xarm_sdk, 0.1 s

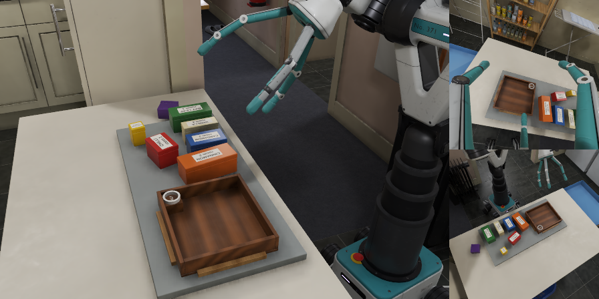R 588 20 343, 70 -17 -69, -35 -93 -12, 173, tips 0 -93 200, 80 46 200, -80 46 200. Base. Camera 920 570 645, -40 -73 -55, -88 48 -1
arm.set_servo_cartesian([588.0, 20.0, 342.6, -170.1, -45.4, -27.8])
arm.set_gripper_position(840)
arm.move_thumb(0.0, -93.0, 199.7)
arm.move_index(80.3, 46.3, 199.8)
arm.move_middle(-80.3, 46.3, 199.9)
base.move(0.0, 0.0, 0.0)

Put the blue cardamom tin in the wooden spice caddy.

arm.set_servo_cartesian([579.2, -20.5, 322.4, -167.5, -38.2, -26.0])
arm.set_gripper_position(742)
arm.move_thumb(0.0, -82.0, 199.7)
arm.move_index(70.3, 40.3, 199.8)
arm.move_middle(-70.3, 41.3, 199.8)
base.move(0.0, -0.1, 0.0)
